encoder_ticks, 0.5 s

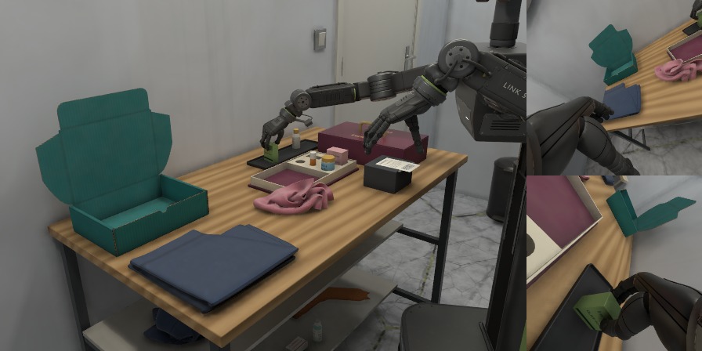R joints 68 29 -69 51 68 -43 -33, 726 -227 861, 27 -26 -93, 70 71 0, 24, tips 13 20 104, 20 56 105, 5 56 105, -8 34 56, -18 33 50. L joints -66 68 95 125 90 -81 14, 345 453 1087, 0 0 -100, -100 0 0, 81, tips 13 10 103, 18 -89 104, 3 -90 105, -11 -90 102, -24 -88 86. Torso joints 699. Base. Camera 420 1355 1376, 19 -91 -36, -98 -20 -3
2822,2373,1260,2632,2824,1560,1677,24,13,20,104,20,56,105,5,56,105,-8,34,56,-18,33,50,1301,2825,3126,3474,3070,1123,2206,81,13,10,103,18,-89,104,3,-90,105,-11,-90,102,-24,-88,86,699,0,0,2048

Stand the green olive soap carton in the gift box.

2833,2385,1258,2655,2821,1545,1692,6,14,38,99,19,47,103,4,47,102,-8,34,51,-17,33,46,1301,2825,3126,3475,3070,1123,2205,81,13,10,103,18,-89,104,3,-90,105,-11,-90,102,-24,-88,86,699,0,0,2048
